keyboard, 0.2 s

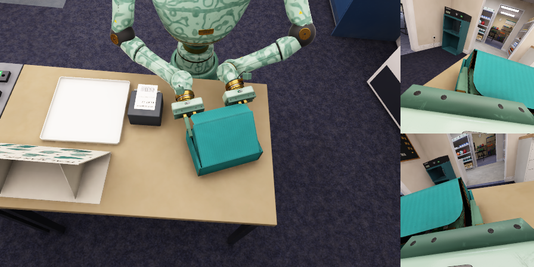R 36 886 467, 26 17 -95, -97 6 -25, 16. L 231 880 524, 33 16 -93, -94 -6 -34, 2. Base. Camera 1745, 6 88 46, 100 -6 0

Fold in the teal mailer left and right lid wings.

R> a5 r2 w3 k1 q1 j1 z8 L> x2
